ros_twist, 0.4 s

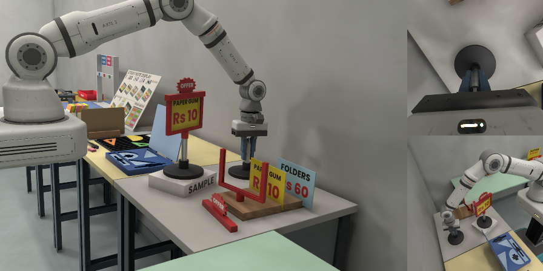R 701 -98 64, 0 0 -100, -96 28 0, 17. Base. Camera -110 -1063 423, 53 82 -23, 84 -54 4

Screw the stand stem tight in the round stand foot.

twist: {linear: {x: 0.000, y: 0.000, z: -0.010}, angular: {x: -0.01, y: 0.00, z: -0.76}}
gripper: {position: 0.011}
cmd_vel: {linear: {x: 0.000, y: 0.000}, angular: {z: 0.000}}
